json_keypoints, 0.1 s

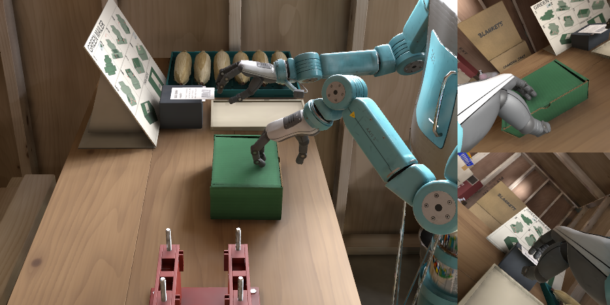R 559 -328 82, 72 5 -70, 70 5 72, 28, tips 15 25 124, 21 69 125, 4 68 125. L 445 35 93, 1 -27 -96, -100 -1 -1, 63, tips 15 -8 125, 21 -85 125, 4 -88 124. Base. Camera 565 1239 772, -1 -88 -48, -100 1 0
{"right": {"points": [472.8, -334.1, 165.4, 541.9, -329.1, 64.4, 575.4, -326.8, 99.0], "thumb": [15.0, 25.4, 124.1], "index": [21.0, 68.5, 125.2], "middle": [4.3, 68.5, 125.1]}, "left": {"points": [443.5, 68.3, 208.2, 403.5, 35.0, 92.3, 487.0, 35.7, 93.4], "thumb": [15.3, -8.0, 124.6], "index": [21.3, -85.4, 125.4], "middle": [4.2, -87.5, 124.1]}, "base": [0.0, 0.0, 0.000]}

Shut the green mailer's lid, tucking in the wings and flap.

{"right": {"points": [473.2, -334.1, 164.7, 542.5, -329.1, 64.0, 575.9, -326.9, 98.6], "thumb": [15.2, 25.8, 124.2], "index": [21.0, 68.2, 125.3], "middle": [4.2, 68.3, 125.0]}, "left": {"points": [443.8, 68.3, 203.1, 402.2, 34.8, 87.9, 485.5, 35.5, 87.7], "thumb": [15.6, -8.8, 124.6], "index": [21.3, -84.8, 125.4], "middle": [3.7, -86.5, 125.0]}}
